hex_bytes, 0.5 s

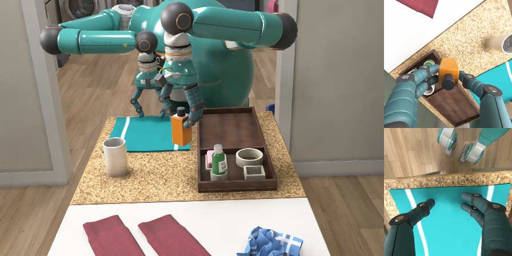R -156 569 1380, -1 100 0, 100 1 -2, 50, tips 0 -34 146, 12 33 147, -12 33 147. L -42 425 988, -1 100 0, -80 0 61, 31, tips 0 25 145, 12 -23 146, -12 -23 146. Base. Camera 1398, -2 42 91, 100 4 0

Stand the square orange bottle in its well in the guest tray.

80080080080080080099C80080080080080080080080080053C3707A78087F23C0DF9800800800800800800800800800800800800
